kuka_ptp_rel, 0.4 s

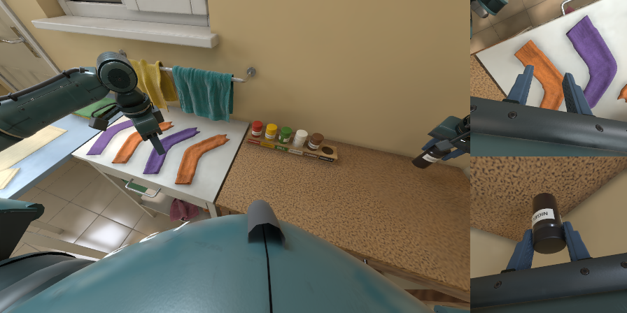R joints 86 71 -90 75 -110 70 -125, 527 -581 901, 28 -30 -91, 73 68 1, 41. L joints 70 64 -63 117 86 -101 5, 400 287 934, 0 0 -100, 71 70 0, 43. Torso joints 349. Base. Camera 106 11 1273, 64 9 -76, 14 -99 0

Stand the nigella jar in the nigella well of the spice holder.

R: PTP_REL {A1 0.26, A2 -4.36, A3 0.38, A4 7.81, A5 -4.30, A6 7.14, A7 16.59}
R: GRIP(37.7)
